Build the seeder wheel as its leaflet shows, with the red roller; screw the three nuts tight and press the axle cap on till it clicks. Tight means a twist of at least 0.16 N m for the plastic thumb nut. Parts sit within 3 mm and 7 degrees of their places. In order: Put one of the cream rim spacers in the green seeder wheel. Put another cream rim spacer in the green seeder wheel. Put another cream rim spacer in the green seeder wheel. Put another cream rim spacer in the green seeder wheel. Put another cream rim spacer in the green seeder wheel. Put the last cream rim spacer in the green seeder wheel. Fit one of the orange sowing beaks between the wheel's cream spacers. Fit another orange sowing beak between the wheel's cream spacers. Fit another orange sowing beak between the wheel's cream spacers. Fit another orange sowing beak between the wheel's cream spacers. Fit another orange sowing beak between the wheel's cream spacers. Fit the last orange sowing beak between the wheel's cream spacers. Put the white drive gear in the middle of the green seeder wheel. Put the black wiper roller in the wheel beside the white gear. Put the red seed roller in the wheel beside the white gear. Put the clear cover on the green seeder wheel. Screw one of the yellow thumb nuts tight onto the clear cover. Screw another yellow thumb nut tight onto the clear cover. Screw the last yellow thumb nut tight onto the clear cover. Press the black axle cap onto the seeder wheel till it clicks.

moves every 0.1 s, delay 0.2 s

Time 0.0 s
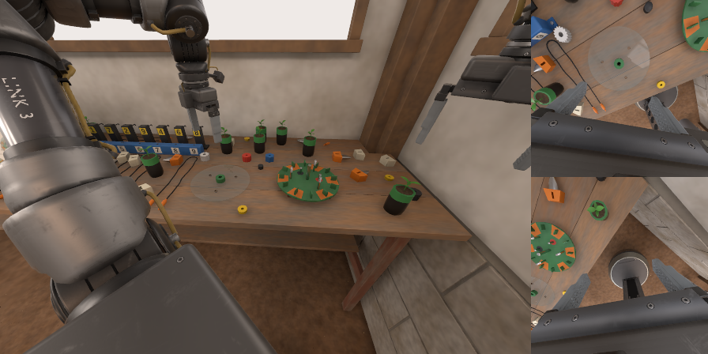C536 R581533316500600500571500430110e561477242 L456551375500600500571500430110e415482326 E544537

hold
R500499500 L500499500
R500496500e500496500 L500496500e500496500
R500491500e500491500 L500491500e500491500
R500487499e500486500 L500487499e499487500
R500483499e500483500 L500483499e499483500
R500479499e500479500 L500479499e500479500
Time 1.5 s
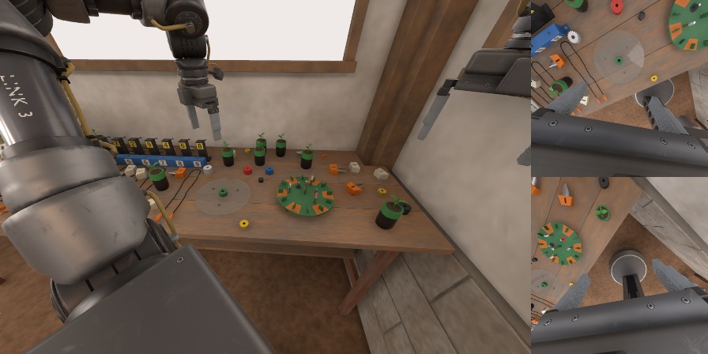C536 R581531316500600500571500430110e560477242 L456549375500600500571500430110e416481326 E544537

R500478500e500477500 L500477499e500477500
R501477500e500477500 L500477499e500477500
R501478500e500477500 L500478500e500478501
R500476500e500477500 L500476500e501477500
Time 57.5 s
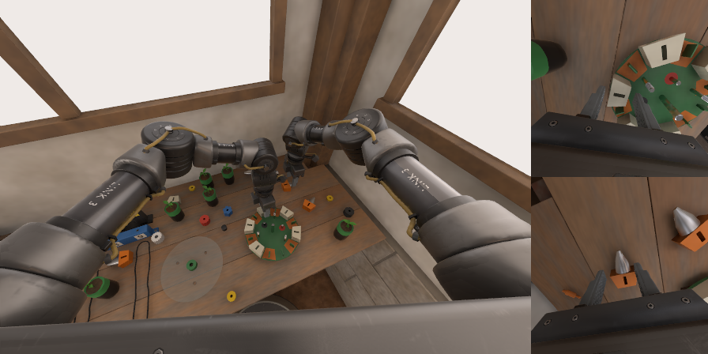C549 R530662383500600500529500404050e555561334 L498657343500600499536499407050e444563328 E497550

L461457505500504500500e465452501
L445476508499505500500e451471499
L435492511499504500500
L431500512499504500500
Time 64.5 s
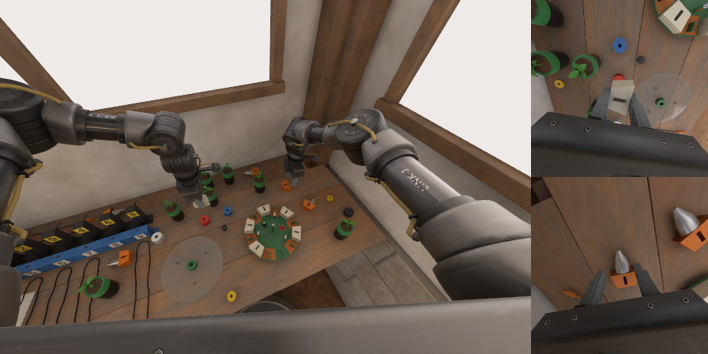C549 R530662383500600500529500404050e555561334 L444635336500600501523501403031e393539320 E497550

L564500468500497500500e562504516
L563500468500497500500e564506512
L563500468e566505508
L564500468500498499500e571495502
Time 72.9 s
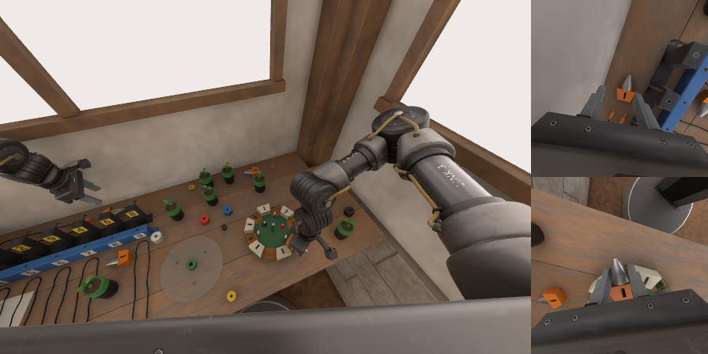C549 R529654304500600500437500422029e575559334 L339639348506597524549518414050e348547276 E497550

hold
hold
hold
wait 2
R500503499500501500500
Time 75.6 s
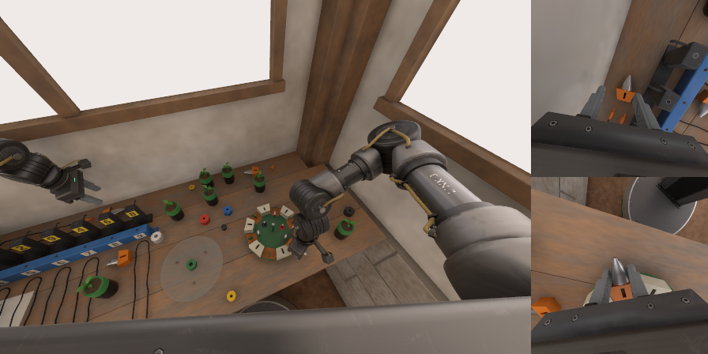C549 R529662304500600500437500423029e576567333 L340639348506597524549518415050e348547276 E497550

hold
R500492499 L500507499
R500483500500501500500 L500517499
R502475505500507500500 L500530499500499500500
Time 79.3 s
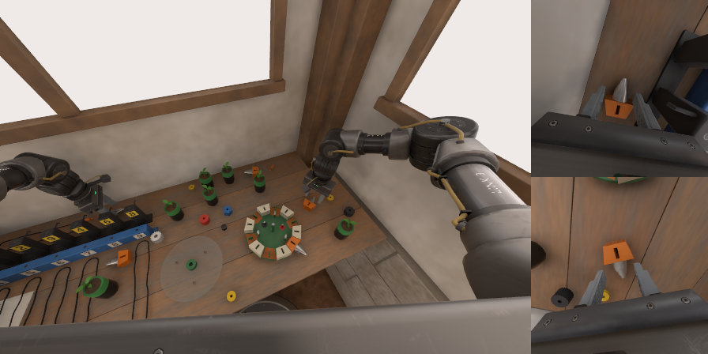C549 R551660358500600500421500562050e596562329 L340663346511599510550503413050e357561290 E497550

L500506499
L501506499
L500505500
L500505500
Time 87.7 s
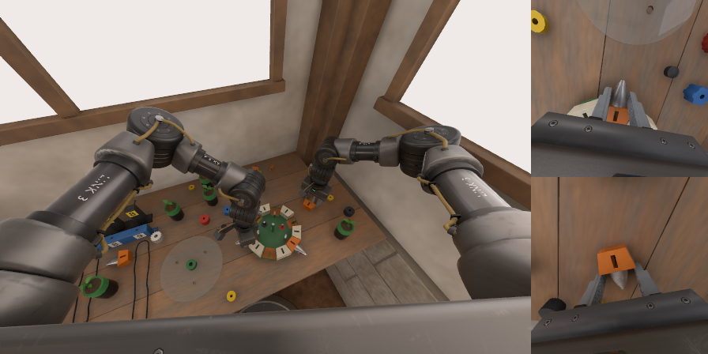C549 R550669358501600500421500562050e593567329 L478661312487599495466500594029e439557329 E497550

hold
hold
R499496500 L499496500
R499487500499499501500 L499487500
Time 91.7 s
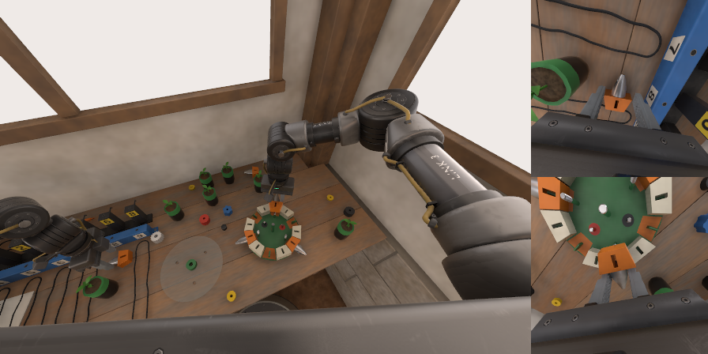C549 R510648348500600499401500516029e563551335 L366661297499600500461500592050e341554255 E497550

R501511504
R500506500
hold
hold
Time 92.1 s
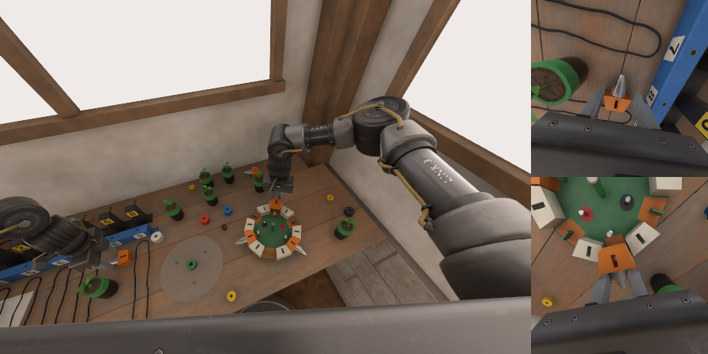C549 R511653352500600499401500516029e562555335 L366661297500600500461500592050e341554255 E497550

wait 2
R500501500 L500501500500499500500
R501504500 L500503500500499499500
R501506499 L500505500
R500506499 L500506499
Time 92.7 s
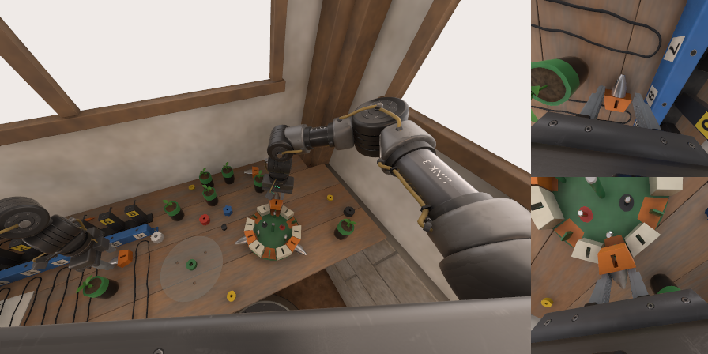C549 R511654352500600500401500516029e561555335 L366661297500600500461500592050e341554255 E497550

R500505500 L500505500
R500506500 L500505500
R500506500 L500505500
R500506500 L500506499
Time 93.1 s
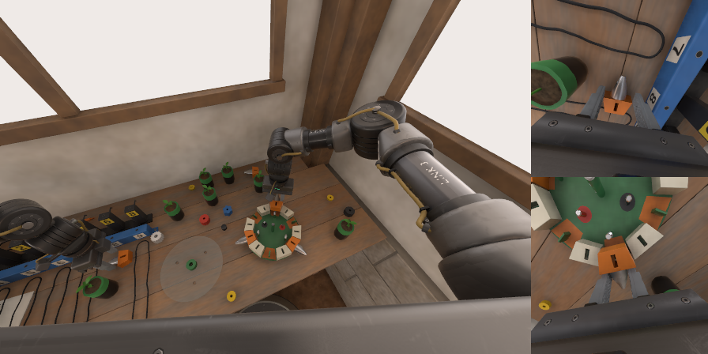C549 R511656352500600500401500516029e561557335 L366663297500600500460500592050e341555256 E497550

R500506500 L500506500e500505499
R501506500 L501506500
R501506500 L500505500
R501506500 L500505500
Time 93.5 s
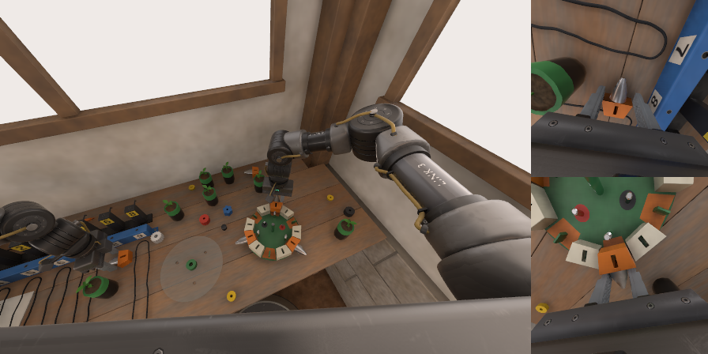C549 R511659352500600500401500516029e561559335 L366665297500600500460500592050e341556257 E497550

R500506500 L500506500
R500506500 L501506499
R500505500e497501500 L500504500
Re498498500 L500502500
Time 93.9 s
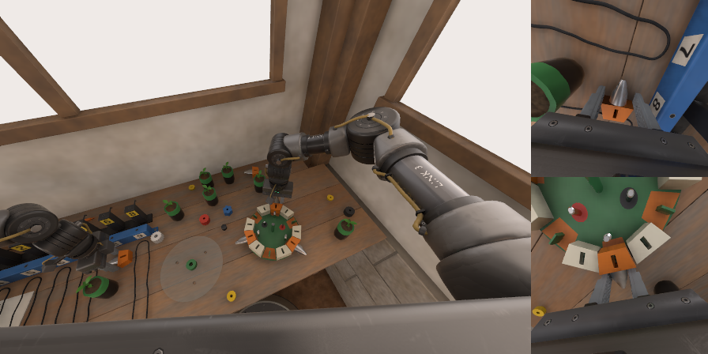C549 R511661352500600500401500516029e560561335 L366667297500600500460500592050e341557257 E497550

hold
hold
hold
R500501500501500500521 L500500500500499500477
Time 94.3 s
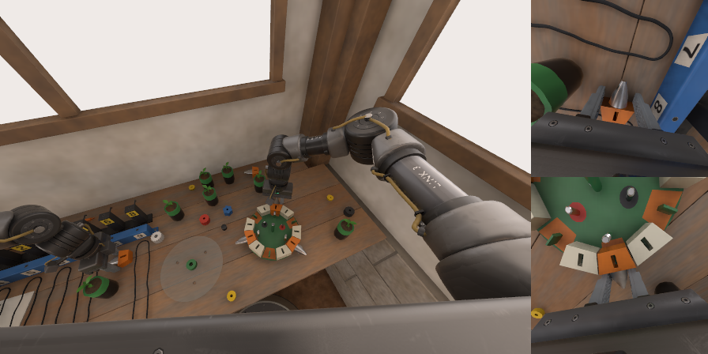C549 R511662352500600500401500516029e559561335 L366669297500600500460500592050e342558258 E497550

hold
L500500500500500500500
hold
hold
hold
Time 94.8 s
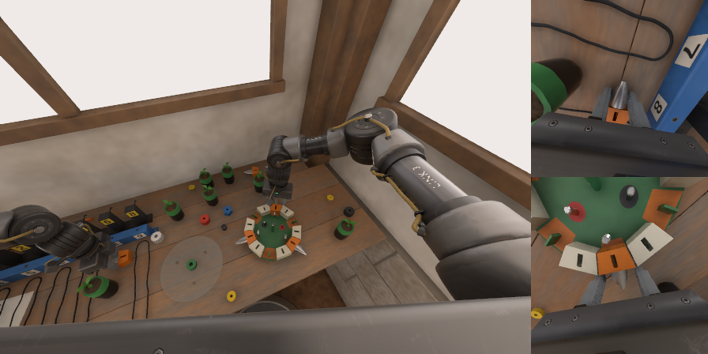C549 R511663352500600500401500516050e559561334 L366669297500600500460500592030e342558258 E497550

R501495500 L500495500
R501485500 L500485500500499500500
R501469501 L502471500500497500500
R502452501 L505457500500493500500
R509446503 L516453503500489500500
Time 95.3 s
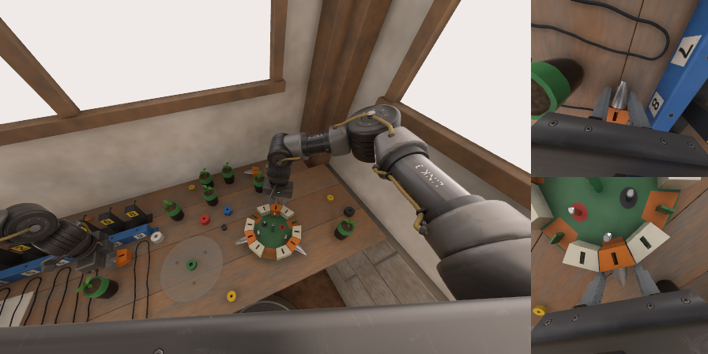C549 R511659352500600500401500516050e560559334 L366665296500600500459500591029e341557256 E497550

R524454509 L535461507500487500500
R534468513 L554475511499486501500
R533485514 L565489513499486501500e515499556
R522496510 L569497513499487500500e523499566
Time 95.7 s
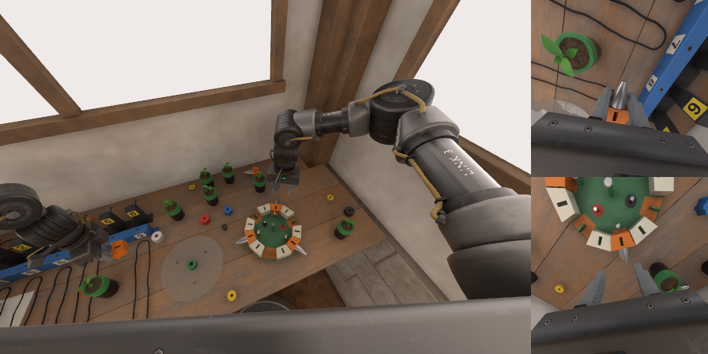C549 R517640355500600501401500516050e567546336 L375649299501600501446500584029e341553255 E497550

R510501505 L568500510500487499500
L568500507500487499500
L568500504500487500500
L569499504500487500500
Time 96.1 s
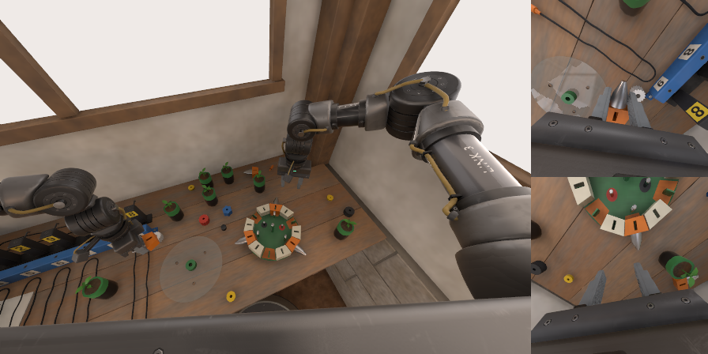C549 R524638357500600500401500516050e574543334 L401648302500600500432500573029e348553278 E497550

L571499503500487500500e566497569
L571500501500487500500e572493565
L569499499500487500500e578496555
L568499496500487499500e577501543
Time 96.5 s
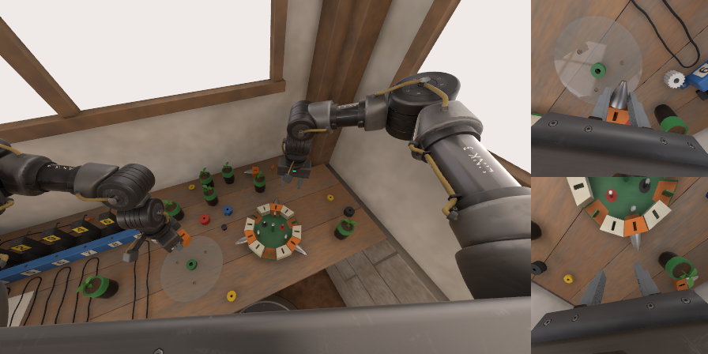C549 R524638357500600500401500516050e574543334 L425648304500600500422500562029e370555305 E497550

L569499494500487499500e580501536
L569500492500487499500e586492529
L569500491500487500500e586491522
L568499490500487500500e582494512
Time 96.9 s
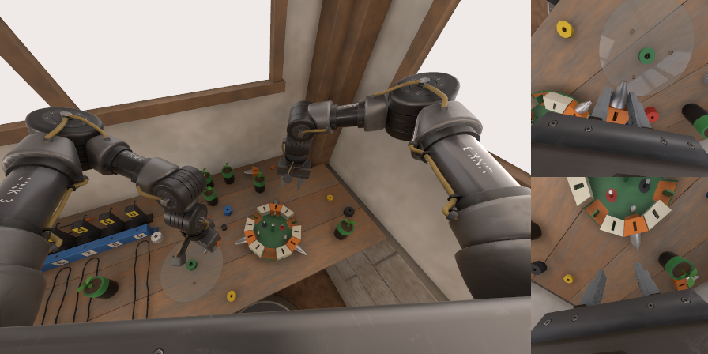C549 R524638357500600500401500516050e574543335 L456648302500600500411500546029e402554324 E497550

L568500487500487500500
L565500486500488500500
L561501486500489499500
L551504488500490499500
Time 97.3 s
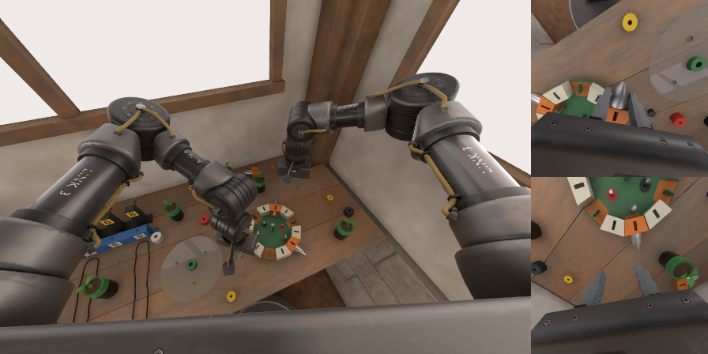C549 R524638357500600500401500516050e574543334 L482648298500600500404500529029e434552330 E497550

L535510492500492500500
L518513495500495500500
L506513498
L501510499
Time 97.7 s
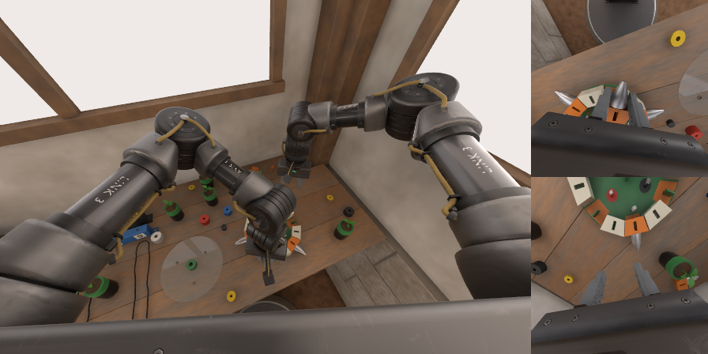C549 R524638357500600500401500516050e574543335 L500651294499600499401499517029e455556327 E497550

hold
hold
hold
hold
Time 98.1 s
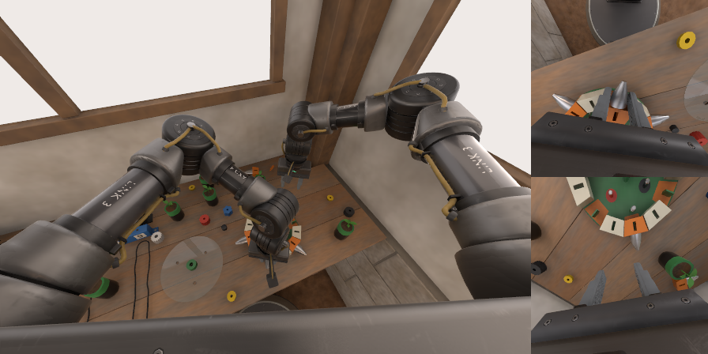C549 R524638357500600500401500516050e574543334 L501654293500600500401500516029e458560326 E497550

hold
hold
L500502500500499500500
L500504500
L500506500
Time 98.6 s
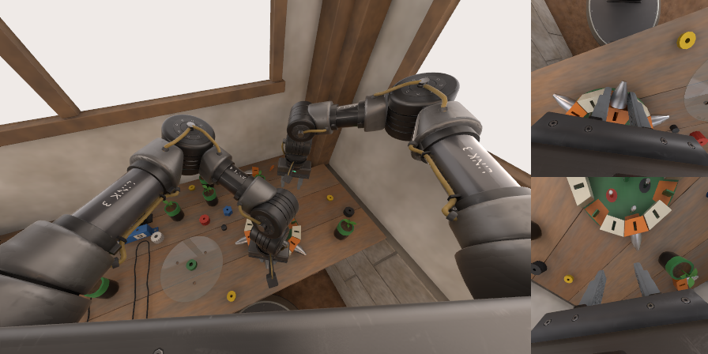C549 R524638357500600500401500516050e574543334 L501654293500600500401500516029e457560326 E497550

L500506500
L500506500
L500506500
L500506499
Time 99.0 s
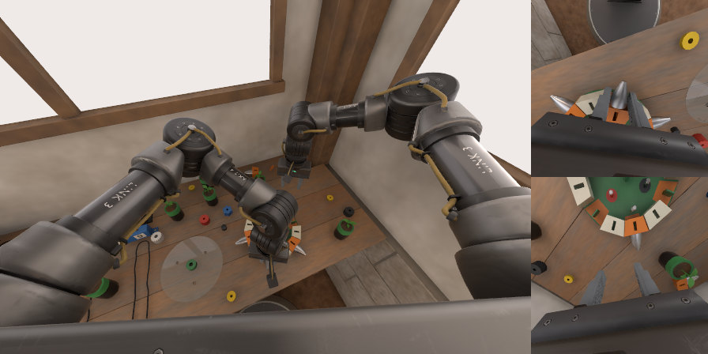C549 R524638357500600500401500516050e574543334 L501656293500600500401500515029e457562326 E497550

L500506499
L500506500
L500506500
L500506500
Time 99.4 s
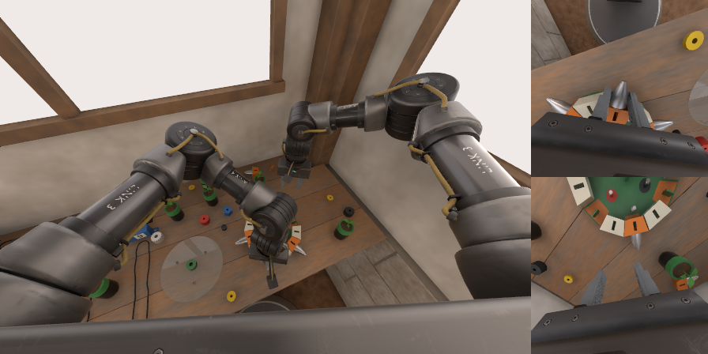C549 R524638357500600500401500516050e574543334 L501658293500600500401500515029e457564326 E497550

L500506500
L500506500
L499505500
L499503500
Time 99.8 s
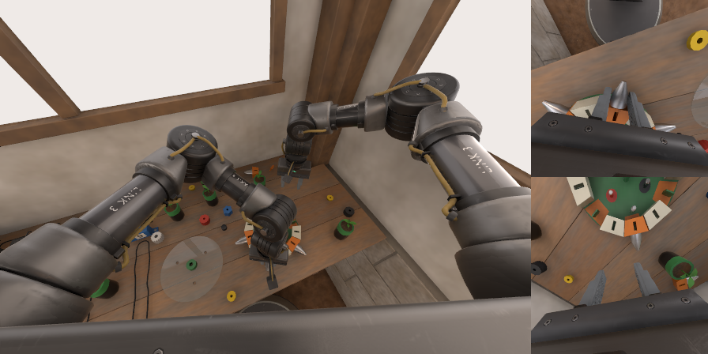C549 R524638357500600500401500516050e574543334 L501661293500600500401500515029e457566325 E497550

L500501500
hold
hold
L500500500500500500521
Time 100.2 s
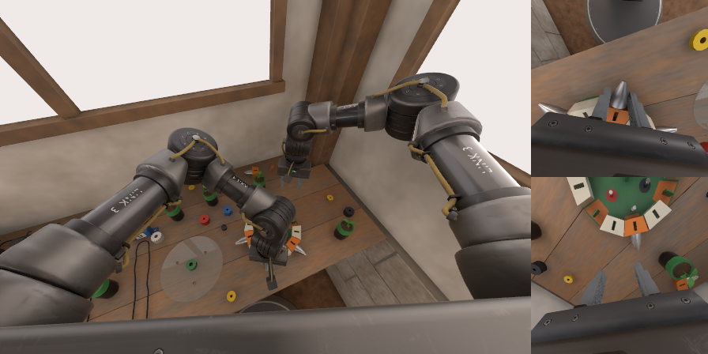C549 R524638357500600500401500516050e574543334 L501663293500600500401500515029e457567325 E497550

hold
hold
hold
hold
L500500500
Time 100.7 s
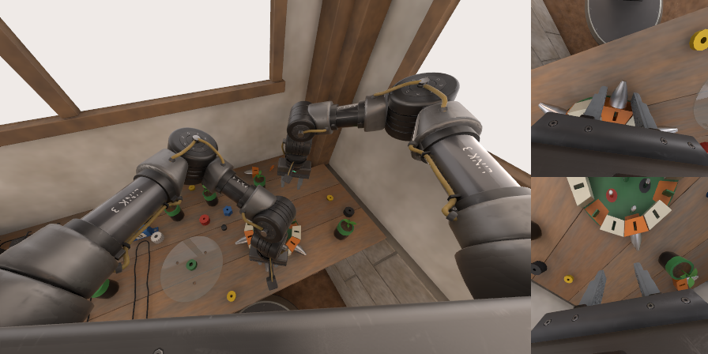C549 R524638357500600500401500516050e574543334 L501663293500600500401500515043e457567325 E497550

L500496500
L500487500
L500476500e502479503
L500466500e502468504
L500463499e502466503
